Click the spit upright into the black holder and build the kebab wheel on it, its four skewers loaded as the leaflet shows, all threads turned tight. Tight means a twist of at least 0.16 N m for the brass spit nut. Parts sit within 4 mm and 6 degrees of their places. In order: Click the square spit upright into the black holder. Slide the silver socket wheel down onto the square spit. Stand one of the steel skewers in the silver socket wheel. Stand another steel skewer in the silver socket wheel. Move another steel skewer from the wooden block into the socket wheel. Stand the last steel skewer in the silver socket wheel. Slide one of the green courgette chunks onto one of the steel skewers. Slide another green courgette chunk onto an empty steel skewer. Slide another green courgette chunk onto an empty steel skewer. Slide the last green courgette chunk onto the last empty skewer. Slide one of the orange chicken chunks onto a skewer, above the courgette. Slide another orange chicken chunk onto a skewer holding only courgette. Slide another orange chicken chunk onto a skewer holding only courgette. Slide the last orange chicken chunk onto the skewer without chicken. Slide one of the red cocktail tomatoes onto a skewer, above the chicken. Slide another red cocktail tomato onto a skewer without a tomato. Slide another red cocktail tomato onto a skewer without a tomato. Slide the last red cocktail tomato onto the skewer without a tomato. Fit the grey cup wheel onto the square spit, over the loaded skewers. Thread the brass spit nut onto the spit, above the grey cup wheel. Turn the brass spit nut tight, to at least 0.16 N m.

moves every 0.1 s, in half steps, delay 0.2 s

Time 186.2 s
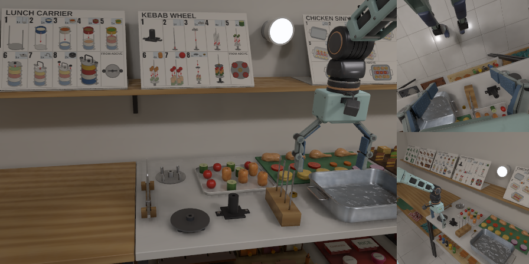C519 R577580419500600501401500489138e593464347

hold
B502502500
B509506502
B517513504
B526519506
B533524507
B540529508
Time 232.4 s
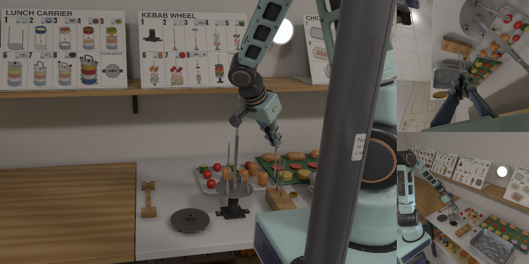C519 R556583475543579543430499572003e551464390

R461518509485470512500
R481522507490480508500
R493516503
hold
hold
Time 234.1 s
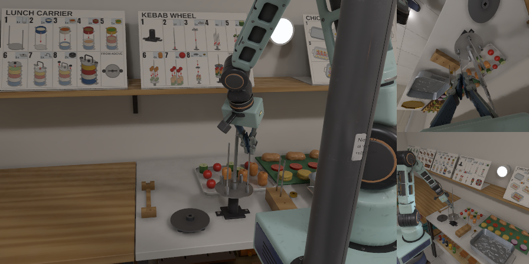C519 R540589475523586546412499547003e550465391

R500506500
R500516500
R500522500
R500522500
R500516500
hold
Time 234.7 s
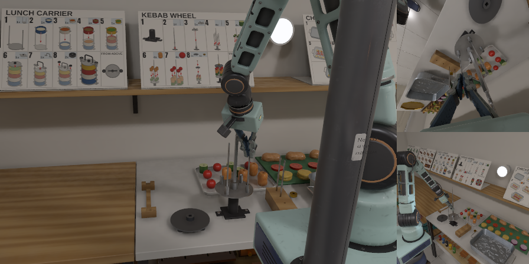C519 R540593475523586546412499547003e548466392

hold
hold
R500502500500500500518
hold
hold
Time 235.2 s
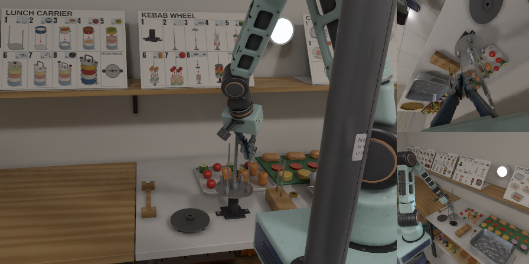C519 R540594475523586546412499547003e546466393

hold
hold
hold
R494480491
R485456479
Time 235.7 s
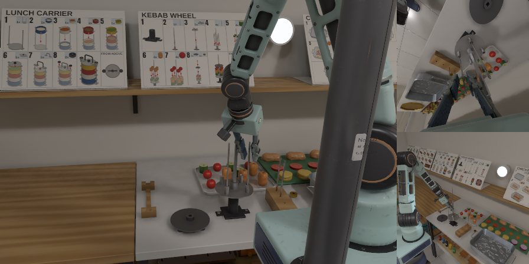C519 R540594475523586546412499547024e546466393

R474428467497498501500
R457408463493494503500
R438400478487492506500
R423406498477492509500
R410422526469492511500
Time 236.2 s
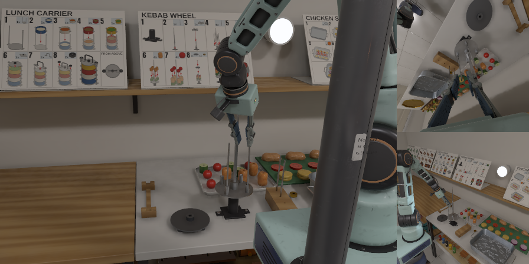C519 R532577468520588544410499544024e558462385

R404436550465490514500
R413450577465484514500
R433460597465478514500
R478468609472470511500
R524474612481460507500
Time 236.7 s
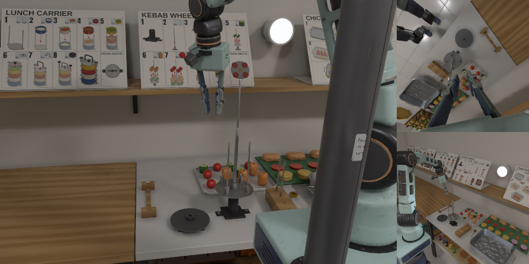C519 R510558480507598519406500534024e551465393

R571484593493454503500
R602492574503450502500
R619506552512448503500
R622520532517448504500
R616536512519450503500
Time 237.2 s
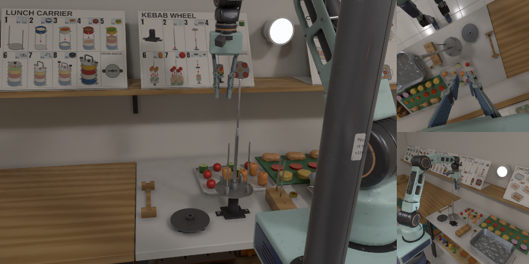C519 R524553504499600510400499495024e548473414

R607548499517454504500
R592558485516456505500
R581566478513458506500
R571572470511460505500
R563574469510464506500
